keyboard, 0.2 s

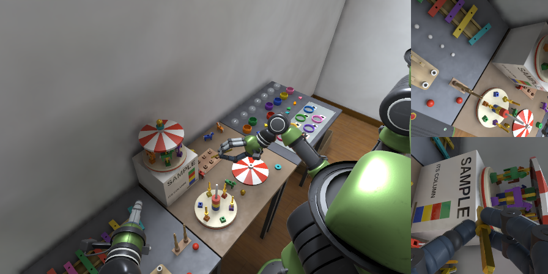R 65 728 658, -96 24 -12, -26 -95 15, 3, tips 0 -11 145, 12 10 147, -12 9 146. L -175 597 276, -20 81 55, 16 -52 84, 126, tips 0 75 145, 12 -74 147, -12 -74 147. Base. Camera 934, 0 70 72, 100 0 0

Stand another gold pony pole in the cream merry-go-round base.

R> a17 r3 s15 i12 q10 l1 x3
